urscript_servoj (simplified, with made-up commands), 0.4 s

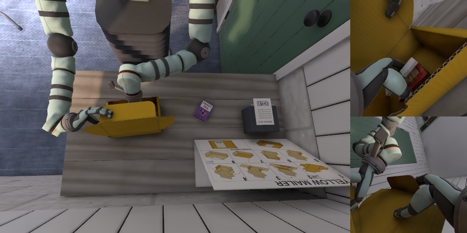R joints 49 7 13 50 151 -113 -84, 569 -54 922, 28 95 -16, -40 27 88, 70, tips 13 0 104, 17 84 104, 3 82 105. L joints 49 15 -50 92 39 -107 102, 519 9 773, 2 0 -100, -99 -10 -2, 81, tips 13 10 103, 18 -89 104, 3 -92 104. Torso joints 213. Base. Camera 671 124 1500, -20 7 -98, 1 100 7
right: servoj([0.8508, 0.1180, 0.2227, 0.8658, 2.6427, -1.9720, -1.4637])
right: rq_move(34)
right: set_thumb([0.013, 0.000, 0.104])
right: set_index([0.017, 0.084, 0.104])
right: set_middle([0.003, 0.082, 0.105])
left: servoj([0.8576, 0.2692, -0.8774, 1.6072, 0.6846, -1.8668, 1.7745])
left: rq_move(0)
left: set_thumb([0.013, 0.010, 0.103])
left: set_index([0.018, -0.089, 0.104])
left: set_middle([0.003, -0.092, 0.104])
set_torso([0.213])
set_base([0.000, 0.000, 0.0000])

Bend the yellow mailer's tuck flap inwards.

right: servoj([0.8546, 0.1170, 0.2209, 0.8526, 2.6266, -1.9684, -1.4740])
right: rq_move(76)
right: set_thumb([0.013, -0.001, 0.104])
right: set_index([0.019, 0.076, 0.106])
right: set_middle([0.004, 0.079, 0.105])
left: servoj([0.8579, 0.2699, -0.8755, 1.5994, 0.6964, -1.8586, 1.7661])
left: set_thumb([0.013, 0.010, 0.102])
left: set_index([0.018, -0.090, 0.104])
left: set_middle([0.005, -0.084, 0.106])
